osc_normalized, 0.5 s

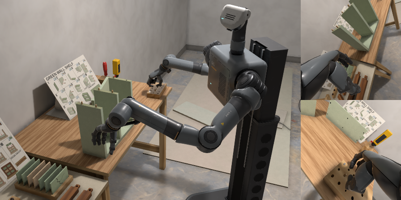R 272 -679 68, 0 0 -100, 95 -33 0, 8, tips 17 29 108, 25 63 109, 6 44 75, -13 40 67. L 694 146 235, 18 11 -98, -37 93 3, 70, tips 17 -3 124, 27 -90 125, 6 -90 125, -16 -90 121. Base. Camera 764 1305 1092, -20 -85 -48, -97 23 -1

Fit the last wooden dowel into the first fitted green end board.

[-0.003, 0.000, -0.099, 0.000, -0.001, -0.014, 0.83, 0.000, 0.000, 0.000, 0.000, 0.000, 0.000, 0.000, 0.000, 0.000, 0.000, 0.000, 0.000, 0.000, 0.000, 0.000, 0.000, 0.000, 0.000, -0.46, 0.000, 0.000, 0.000, 0.000, 0.000, 0.000, 0.000, 0.000, 0.000, 0.000, 0.000, 0.000, 0.000, 0.000, 0.000]
